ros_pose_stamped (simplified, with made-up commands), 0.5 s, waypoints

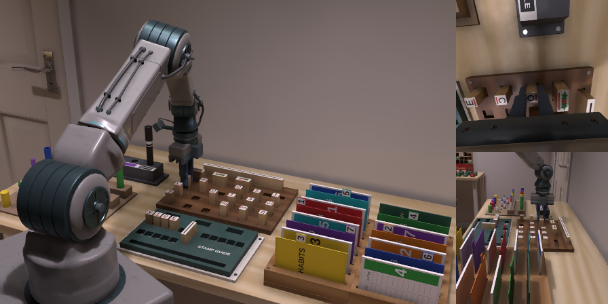R 578 342 836, 0 0 -100, 92 39 0, 17. Base. Camera -271 -719 1532, 63 66 -41, 73 -69 1
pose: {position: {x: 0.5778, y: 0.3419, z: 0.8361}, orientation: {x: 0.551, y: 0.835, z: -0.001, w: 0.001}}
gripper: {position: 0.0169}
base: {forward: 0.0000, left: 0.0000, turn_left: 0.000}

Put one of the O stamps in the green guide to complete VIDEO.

pose: {position: {x: 0.5767, y: 0.3408, z: 0.8701}, orientation: {x: 0.558, y: 0.830, z: 0.000, w: 0.001}}
gripper: {position: 0.0099}
base: {forward: -0.0001, left: 0.0000, turn_left: 0.000}
